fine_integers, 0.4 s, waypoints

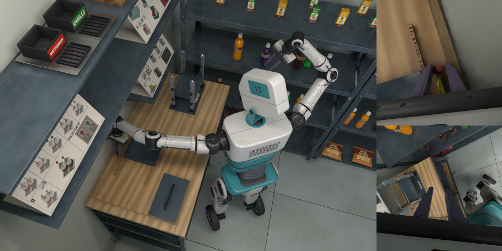R 382 -229 453, 29 25 -92, -86 -35 -37, 32. L 345 753 25, -24 24 -94, 71 70 -1, 34. Base. Camera -663 596 1727, 52 -17 -83, -31 -95 -1
38195,-22938,45257,-23057,15140,-1572,3200,34545,75260,2517,-10870,-25990,-1815,3400,0,0,0

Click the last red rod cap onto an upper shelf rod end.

38177,-22960,45257,-23057,15141,-1577,3200,34557,75234,2485,-10886,-25995,-1843,0,-4,5,5
